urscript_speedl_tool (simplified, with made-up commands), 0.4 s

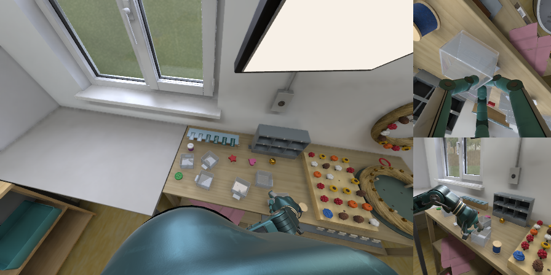R 316 717 196, 3 83 55, -100 4 0, 11, tips 0 -16 152, 12 7 151, -11 6 152. Base. Camera 765, 0 78 62, 100 0 0

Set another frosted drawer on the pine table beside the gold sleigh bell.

speedl(in_tool([-0.012, 0.003, -0.042, 0.00, 0.00, 0.00]), a=5)
rq_move(231)
set_thumb([0.000, 0.000, 0.000])
set_index([0.003, 0.002, 0.003])
set_middle([-0.002, 0.002, 0.000])
set_base([0.000, 0.000, 0.000])
